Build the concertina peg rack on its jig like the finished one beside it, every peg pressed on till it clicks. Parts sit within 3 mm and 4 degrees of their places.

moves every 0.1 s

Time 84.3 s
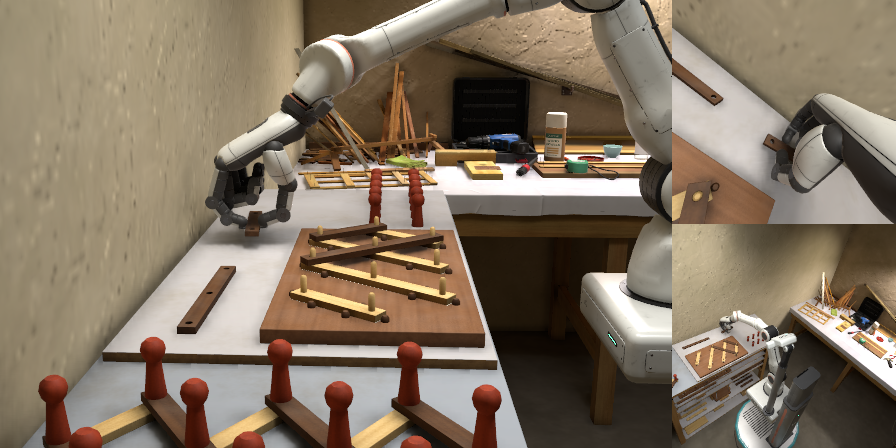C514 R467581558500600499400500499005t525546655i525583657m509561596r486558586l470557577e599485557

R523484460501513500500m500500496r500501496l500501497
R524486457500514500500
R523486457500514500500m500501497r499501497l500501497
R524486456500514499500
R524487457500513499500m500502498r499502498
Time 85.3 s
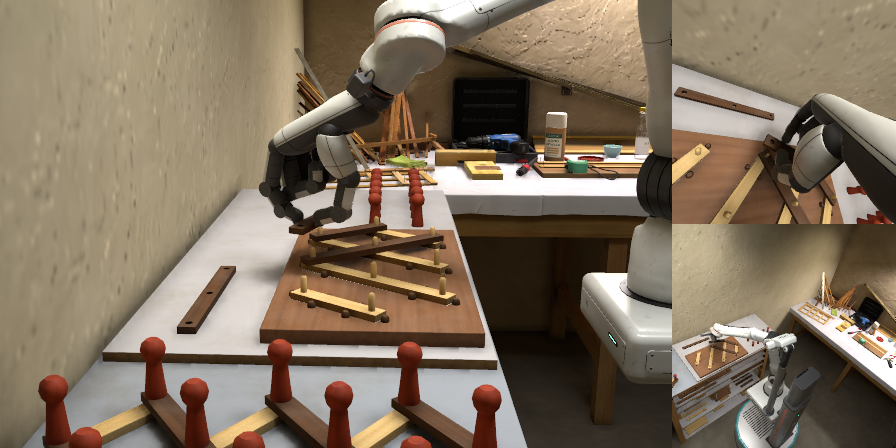C514 R493569511499600500413499549006t524546655i526583657m509564590r485560580l469559572e616479543

R524499456500515498500
R525500456500515498500
R525502455500514498500
R525503455500514499500
R525505456500514499500
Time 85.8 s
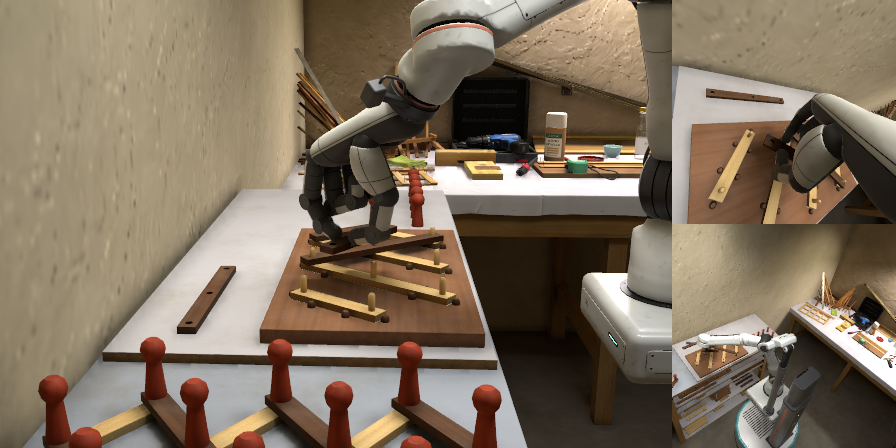C514 R506569487499600500430499571006t524546655i526583657m509564590r485560580l469559572e611482532

R525506456500514499500
R524507458499513499500
R519507467499510498500
R513505478500507498500
R507503489499504499500
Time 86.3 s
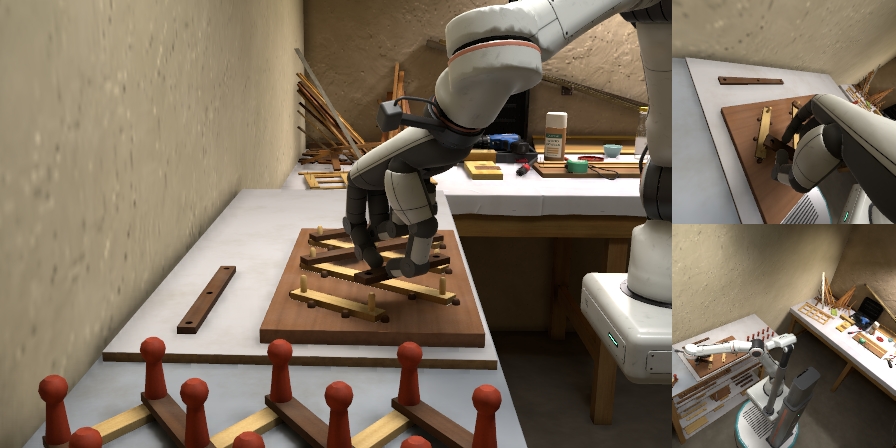C514 R516572468499600501446499584006t524546655i526583657m509564590r485560580l469559572e607489518

R503501497
hold
hold
R501499501500500499500
hold
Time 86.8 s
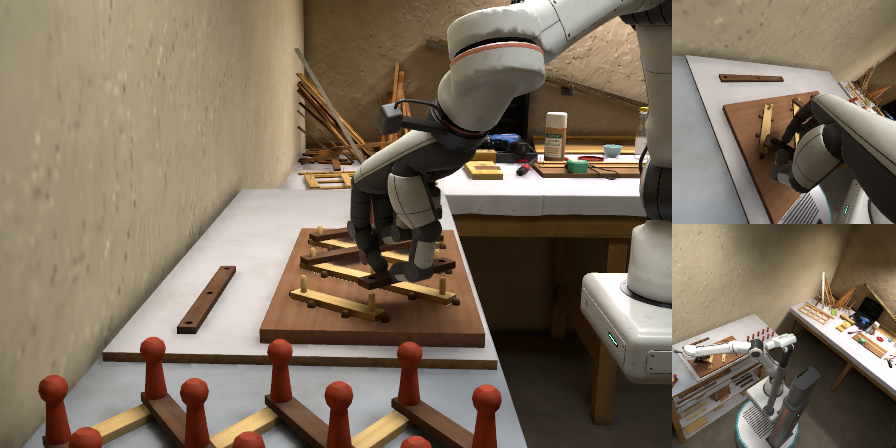C514 R517573467500600500447500585006t524546655i526583657m509564590r485560580l469559572e606490518

hold
hold
hold
hold
hold
hold
R500499502
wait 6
R501500501499501501500
